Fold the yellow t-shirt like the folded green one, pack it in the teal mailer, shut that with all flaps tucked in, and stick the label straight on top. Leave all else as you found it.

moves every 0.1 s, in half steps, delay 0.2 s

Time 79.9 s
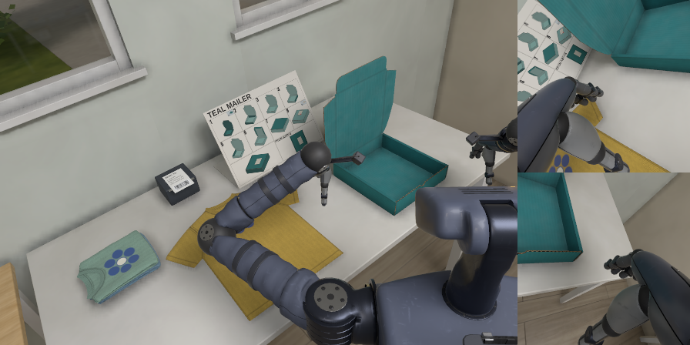C540 R634692458500600500509500600096t515488623i521606624m504606625r487607622l472604602e685684387 L519688449500600500491500400096t515512623i521394624m504394625r487393622l472396602e448674400

hold
R500496500 L500496500
R500484500e500484500 L500484500e500484500
R500468500e500466500 L500466500e500466500
R501454498e499458502 L501454498e499456502
R501454498e499460502 L501454498e501460502
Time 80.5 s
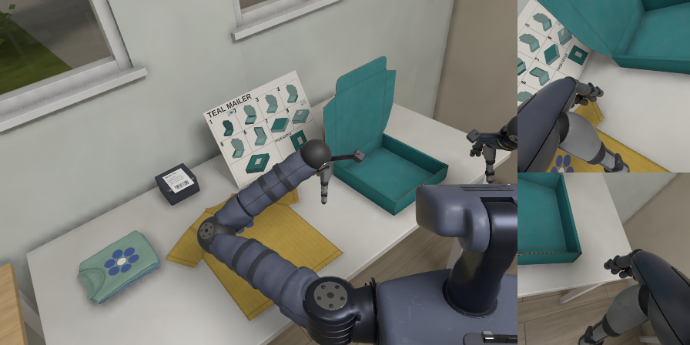C540 R634690458500600500509500600096t515488623i521606624m504606625r487607622l472604602e685683387 L520685450500600500491500400096t515512623i521394624m504394625r487393622l472396602e448672400

R500460500e498464501 L500460500e501466502
R499460502e500462500 L500462500e500462500
R498458499e500458500 L500460500e500460500
R501460498e500458500 L500458500e500458500
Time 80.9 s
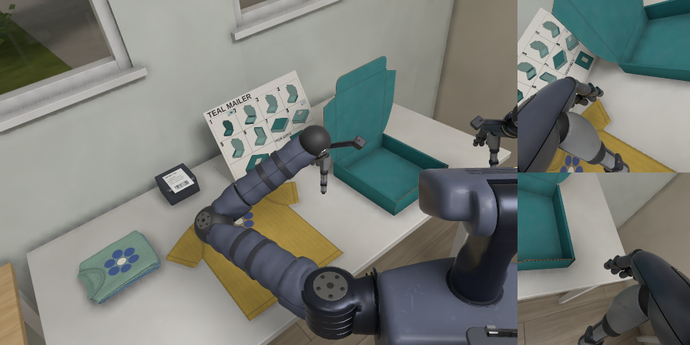C540 R634680458500600500509500600096t515488623i521606624m504606625r487607622l472604602e684674387 L520675449500600500491500400096t515512623i521394624m504394625r487393622l472396602e448664400

R500462500e500462500 L500462500e500462500
R500466500e500464500 L500466500e498466499
R500468500e501466498 L500470500e499466498
R500478500e501472496 L500478500e497470497
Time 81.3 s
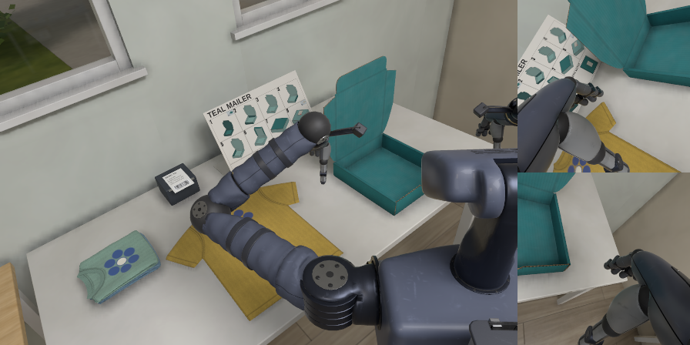C540 R634671458500600500509500600096t515488623i521606624m504606625r487607622l472604602e684665387 L519667449500600500491500400096t515512623i521394624m504394625r487393622l472396602e448655400

R500490500
hold
hold
R500498500
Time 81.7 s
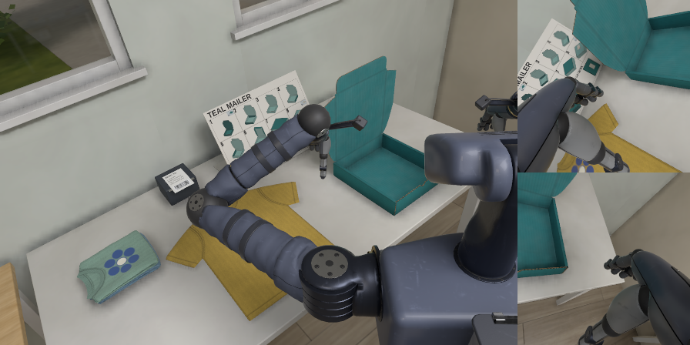C540 R634668457500600500509500600096t515488623i521606624m504606625r487607622l472604602e685659387 L520663449500600500491500400096t515512623i521394624m504394625r487393622l472396602e448649400

hold
R497498495500498500500t500505501i500495501m500494500r500494500l500496502 L501498498500502500500t500495501i500505501m500506500r500506500l500504502
R489500488500490500500t500512501i500488501m500488500r500488500l500491505 L502502501500508500500t500489501i500512501m500512500r500512500l500509505
R479504479500482500500t500512501i500487501m500488500r500488500l500493504 L505504506500514500500t500488501i500513501m500512500r500512500
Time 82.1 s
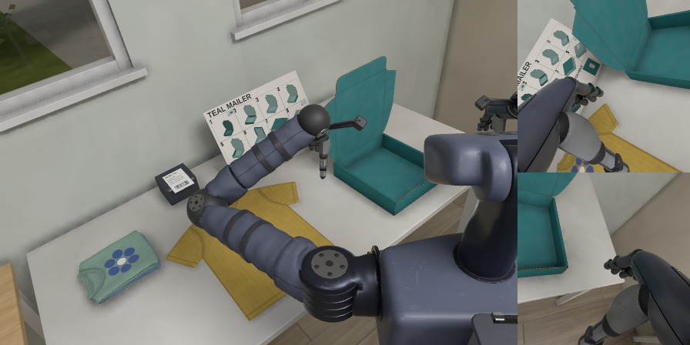C540 R634668458500600500509500600096t515488623i521606624m504606625r487607622l472604602e685659387 L519663449500600500491500400096t515512623i521394624m504394625r487393622l472396602e448649400

R474504474500478500500t500512500i500489500m500488500r500488500l501494503 L507506506500518500500t500487500i500511500m500512500r500512500l500506503
R473504471500476500500t500508500m500493500r500494500l501492503 L507506506500520500500t500491500m500507500r500506500l501507503
R472504469500476500500t500513500i500494500r500494500l500493502 L507506506500522500500t500487500i500506500r500506500l501507502
R468504466500474500500t500504500i500497500m500496500r500496500l500497501 L508506507500522500500t500496500i500503500m500504500r500504500l500503501
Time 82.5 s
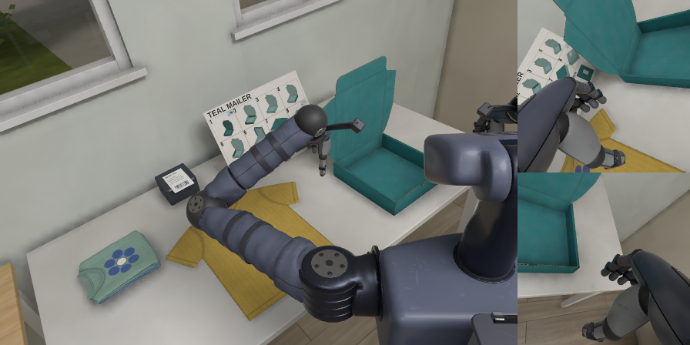C540 R630668454500600500497500600075t515502624i521591626m504592625r488592622l472595607e685660386 L520664450500600499481500402075t515498624i521409626m504408625r488407622l472405607e448650399

R466506465500472500500t500510500i500495500m500496500r500496500l500497500 L508508509500524500500t500490500i500505500r500504500l500503500
R465506463500470500500t500498500i500500499m500499500r500499500l500498500 L508508509500526500500t500502500i500500499m500501500r500501500
R463506462499468502500i500499500m500498500r500499500 L508508509501526498500i500501500m500502500r500501500
R462506460499468502500t500496500 L510508507501526498500
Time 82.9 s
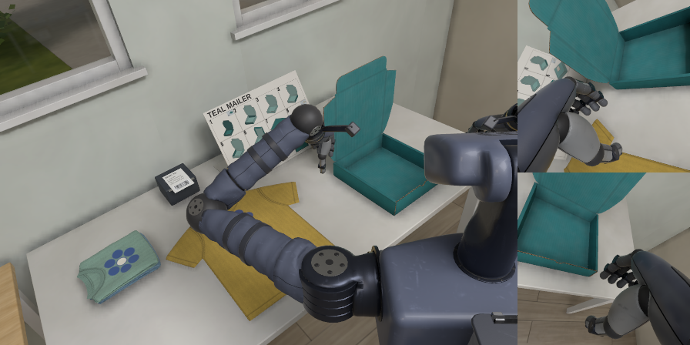C540 R622670445501600500475500597057t515513625i521584626m504586625r488586622l473588609e687662384 L522666452500600499462499408056t515486625i521416626m504414625r488414622l473412609e447652399

R460506459498466499500 L510510507500528500500
R460506459498466499500 L510510509500528500500
R460506459500466500500 L509510511500528500500
R458506457499464502500 L510510509500530500500
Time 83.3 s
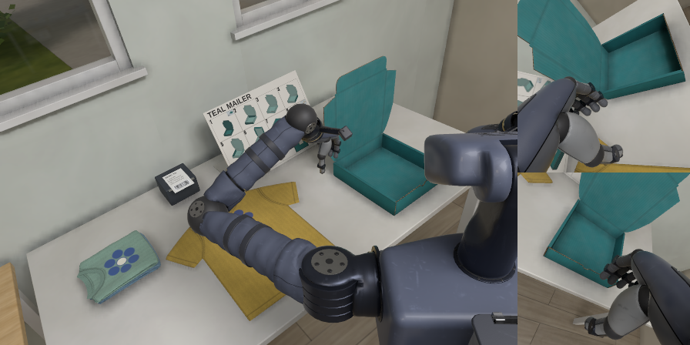C540 R614671436501600500451500587060t515510625i521584626m504584625r488585622l472587609e687664383 L525668454500600499443499418060t515491625i521416626m504416625r488415622l473413609e447654399

R457506454499464502500 L510510509500530500500
R457506454500464500500 L512508510500530500500
R458506457500464500500 L512508510500530500500
R458508459498464499500 L510510509500530500500
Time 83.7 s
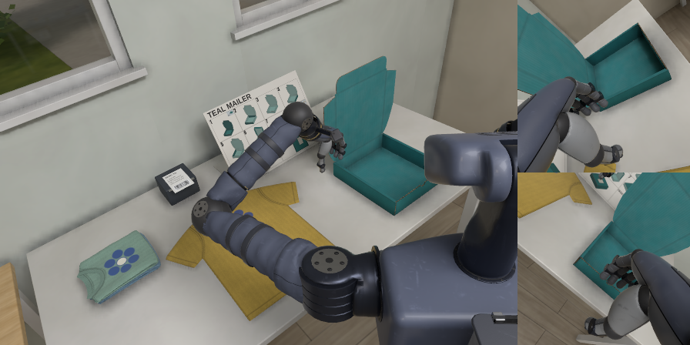C540 R604672426500600500429500571060t515510625i521584626m504584625r488585622l472587609e685666384 L527670456500600499426499433060t515491624i521416626m504416625r488415622l473413609e449656400

R458508457498464499500 L510512509500530500500
R460506459499466502500 L508510509500528500500
R462506460499468502500 L510508509500526500500e511500512
R462506460500468500500e479504521 L510508509500526500500
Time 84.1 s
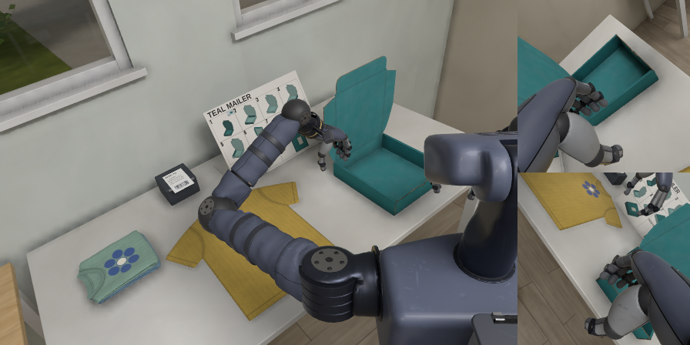C540 R595674417501600500412500548060t515510625i521584626m504584625r488585622l472587609e682668388 L529672458500600499413499451060t515491624i521416626m504416625r488415622l473413609e452658403

R463504462500468500500 L508508509500526500500
R464504465500470500500 L508508509501526498500
R466506465500472500500 L508508507500524500500
R470506466500474500500 L508508507500522500500
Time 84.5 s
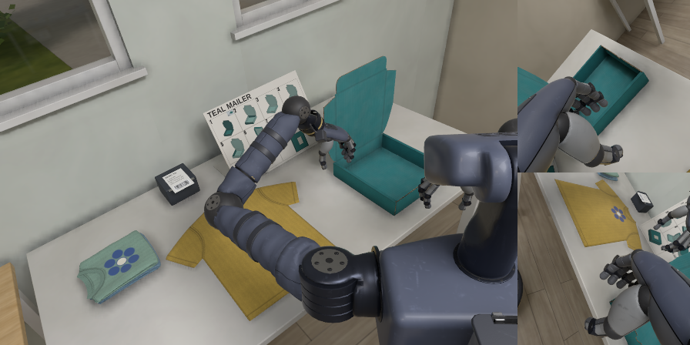C540 R587675408500600500403500526060t515510625i521584626m504584625r488585622l472587609e677669392 L531674460500600500405500470060t515491624i521416626m504416625r488415622l473413609e455658406

R472504469498476501500 L508506507500520500500
R473504471498476501500 L507506506500520500500
R474504474500478500500 L505506506500518500500
R479504479500484500500 L505506504500514500500
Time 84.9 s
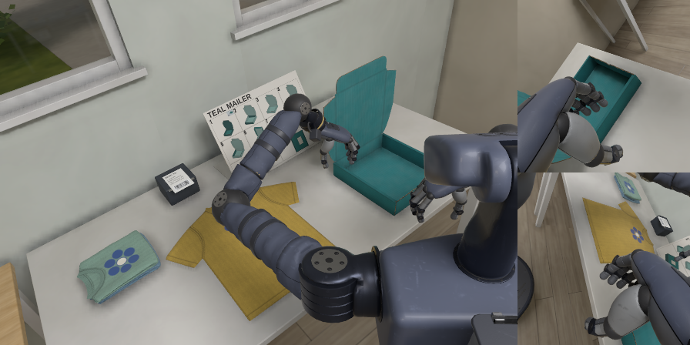C540 R580676401500600500400500506060t515510625i521584626m504584625r488585622l472587609e671671397 L533676462500600500401500487060t515491624i521416626m504416625r488415622l473413609e459659409

R489502488500492500500
L502500501502502501500
L500498500
L500498500500500500500
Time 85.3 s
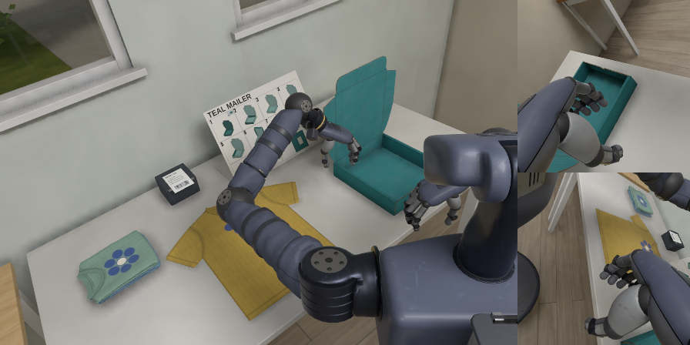C540 R577677397500600500400500496060t515510625i521584626m504584625r488585622l472587609e667671400 L534677463500600500400500495060t515491624i521416626m504416625r488415622l473413609e462660411

B500500502
B500500509
B500500522
B500500536
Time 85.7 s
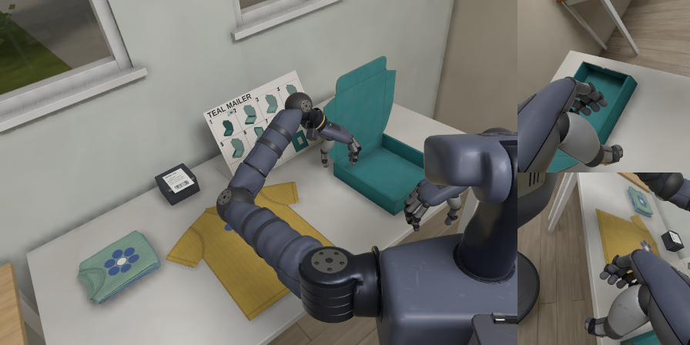C540 R576677397500600500400500495060t515510625i521584626m504584625r488585622l472587609e667671400 L533677463500600500400500495060t515491624i521416626m504416625r488415622l473413609e462660411

R496498499500498500500 L494500498 B500500548
B500500558
R498500499 B500500566
R498500499 B500500571
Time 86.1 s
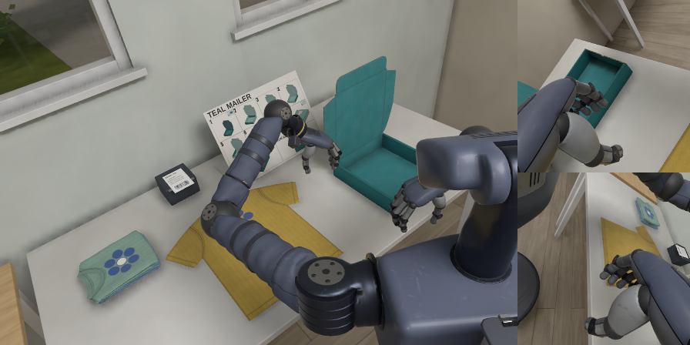C540 R567677398500600500402500483060t515510625i521584626m504584625r488585622l472587609e658671410 L516677458500600500401500483060t515491624i521416626m504416625r488415622l473413609e453660400

B500500573
L498500499 B500500572
B500500569
B500500563
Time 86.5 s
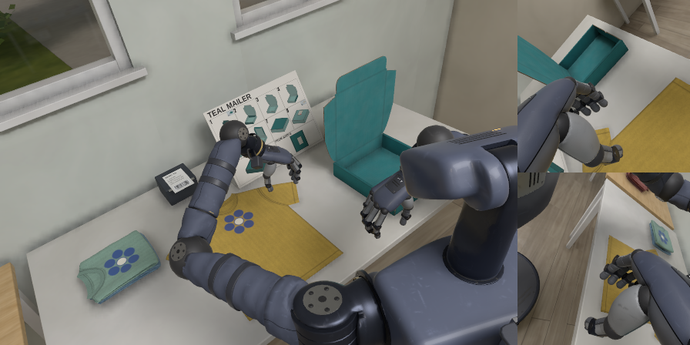C540 R552677398500600500407500464060t515510625i521584626m504584625r488585622l472587609e637672428 L491677446500600500407500464060t515491624i521416626m504416625r488415622l473413609e439660375

B500500555
B500500545
L504500501 B500500533
R504500501 B500500519
